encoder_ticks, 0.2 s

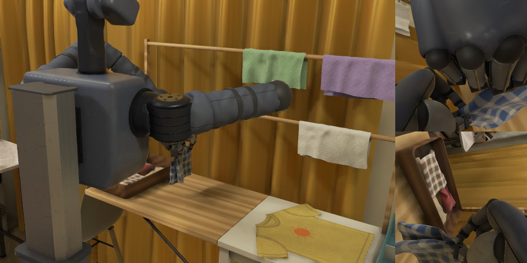R joints 98 35 -120 125 17 -36 32, 484 -8 193, 64 3 -76, 1 100 6, 0, tips 15 40 123, 16 55 124, 7 45 63, -11 43 56, -22 41 51. L joints 116 13 -139 94 -42 12 124, 563 -9 192, 34 5 -94, 1 100 6, 0, tips 15 -39 123, 16 -56 124, 7 -44 65, -10 -42 58, -21 -41 52. Torso joints 749. Base. Camera -715 -689 680, 86 43 -28, 46 -89 4
3161,2447,683,3466,2245,1641,2409,0,15,40,123,16,55,124,7,45,63,-11,43,56,-22,41,51,3366,2192,467,3113,1575,2190,3461,0,15,-39,123,16,-56,124,7,-44,65,-10,-42,58,-21,-41,52,749,0,0,2048

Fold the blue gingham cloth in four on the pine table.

3128,2401,720,3413,2241,1637,2429,0,17,50,120,18,46,120,6,45,63,-11,43,56,-21,41,52,3349,2230,483,3081,1567,2253,3410,0,16,-41,122,16,-54,124,7,-44,65,-11,-43,57,-21,-41,52,749,0,0,2048
